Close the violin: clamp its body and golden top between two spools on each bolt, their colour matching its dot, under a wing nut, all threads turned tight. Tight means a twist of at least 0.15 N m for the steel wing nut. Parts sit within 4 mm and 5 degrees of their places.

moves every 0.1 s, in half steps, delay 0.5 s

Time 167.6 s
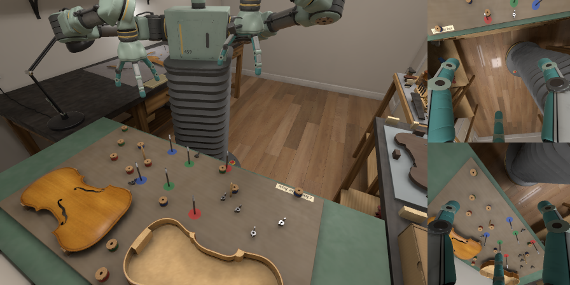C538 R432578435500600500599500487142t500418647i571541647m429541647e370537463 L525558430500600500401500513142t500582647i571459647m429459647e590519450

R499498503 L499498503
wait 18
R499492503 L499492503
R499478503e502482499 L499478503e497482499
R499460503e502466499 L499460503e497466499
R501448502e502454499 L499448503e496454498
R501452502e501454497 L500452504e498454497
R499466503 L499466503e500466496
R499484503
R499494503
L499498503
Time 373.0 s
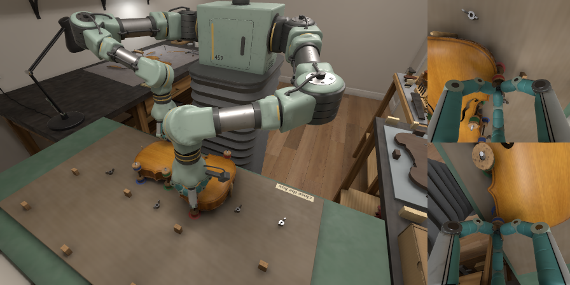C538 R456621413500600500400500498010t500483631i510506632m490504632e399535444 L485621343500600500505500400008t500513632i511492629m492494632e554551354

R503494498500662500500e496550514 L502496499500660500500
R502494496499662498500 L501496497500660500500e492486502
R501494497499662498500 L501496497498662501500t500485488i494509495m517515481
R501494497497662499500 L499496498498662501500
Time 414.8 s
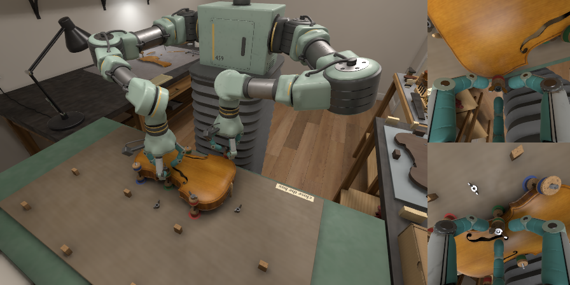C538 R461620369500600500486500599037t500473632i523513632m477513632e419546423 L511620390500600500402500519037t500527633i523486633m477486632e567544352

R499498503500340500500 L499498503500340500500
R499498503500340500500 L500498504500340500500
R500496504500338500500 L500498504500340500500
R502496503500338500500 L502498503499340498500
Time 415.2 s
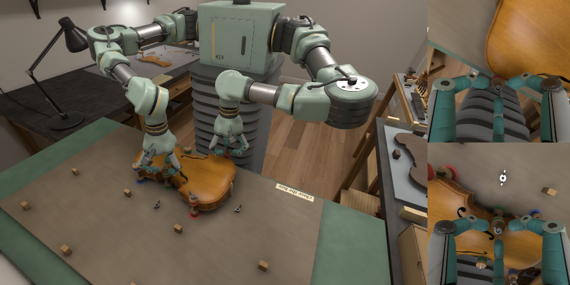C538 R461620369500600500415500553037t500473632i523513632m477513632e420542422 L511620390500600500422500437037t500527633i523486633m477486632e570553353

R502496503500338500500 L499498503499340498500
R499498503500368500500t500505500i496498500m504498500 L499498503499368498500t500495500i496503500m504503500
Le500522507
R499500503500466500500m504498500 L499500503498466501500i496503500
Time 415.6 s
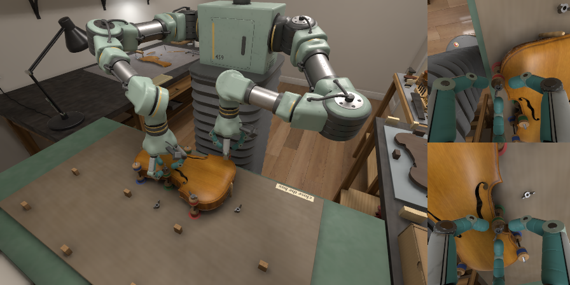C538 R461620369500600500405500470037t500473632i523513632m477513632e421537422 L511620390500600500497500400037t500527633i523486633m477486632e571562355

R499500503500496500500t500503500i496498500m504497500 L499500503498496501500t500502500i495502500m504502500e501486495
R499500503500508500500i496498500m504498500 L499500503498506501500i495502500m504502500e500482493
Rt500503500i496498500m504498500 L499498503500506500500i495502500e501486495
Rt500503500i499499500m504498500 Li495503500m504502500
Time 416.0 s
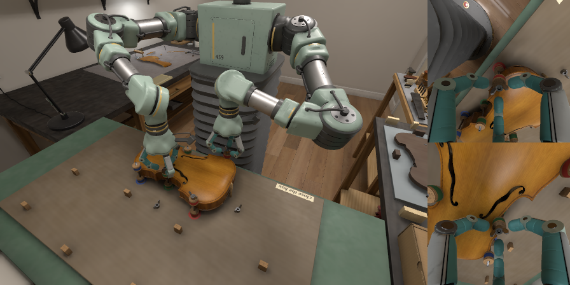C538 R461620369500600500456500410034t500475632i522513632m478513632e422534421 L511620390501600501570500429034t500525633i522487633m479487632e572571357

Rt500504500i501500500m504497500 Li496503500m504502500
Rt500504500m504497500 Li496503500m504502500
Rt500504500m504497500 Li495503500m504503500
Rt500504500m504498500 Li495503500m504503500
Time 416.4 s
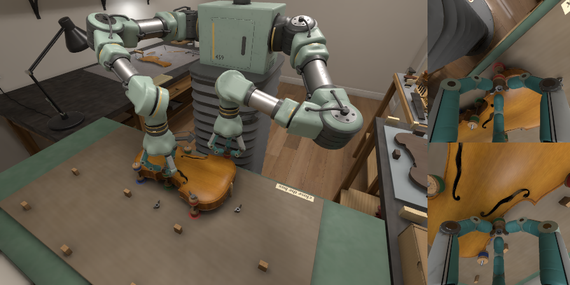C538 R461621369500600500461500408025t500479632i518510632m483510632e422534421 L511620390500600500575500433027t500525633i516490633m483490632e572571357

Rt500499500m504498500 L501498502500502500500i500500499m504503500
R501498502500534500500t500500499i498500499m501499499 L500498500500536500500m504502500
R501498502500582500500t500506496i490495494m508495493 L500498500500582500500t500494499i495503497m503501498
R501498502500624500500t500511493i485492490m513492488e493526504 L501498502500624500500t500489495i488507492m509505492
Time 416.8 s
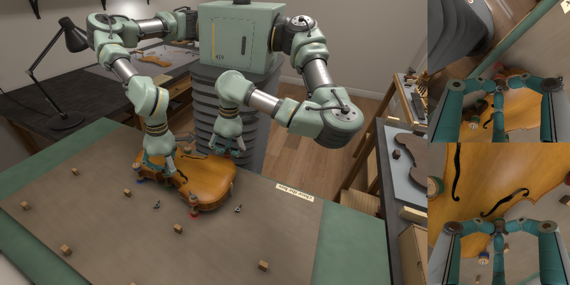C538 R461621369500600500460500408018t500484632i518510633m488507632e422534421 L511620390500600500574500433019t500526633i511494633m488493632e572570357

R499496503500648500500t500508495i488494492m511494491 L502498503500648500500t500485492i482510486m514508486
R499496503500658500500t500507495i489497494m513493490 L499498503500656500500t500484490i480512482m518510483
R501494502500662500500t500508494i487497492m514492489 L499498503500660500500
R499494503498662501500t500510493i485496491m516491487 L498496501500660500500
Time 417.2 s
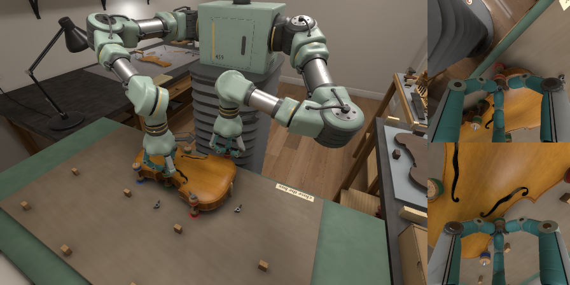C538 R461621369500600500453500412016t500484632i519510632m490506633e422534421 L511620390500600500568500427017t500526633i511494633m490495633e572569357

R498494501498662501500t500511492i483495489m517489485 L498496501500662500500
R498494501498662501500t500511491m518489484 L498496501498662501500
R498494501497662499500t500513491i481495488m519488484 L497496502499662503500
R498494501497662499500 L497496502499662503500
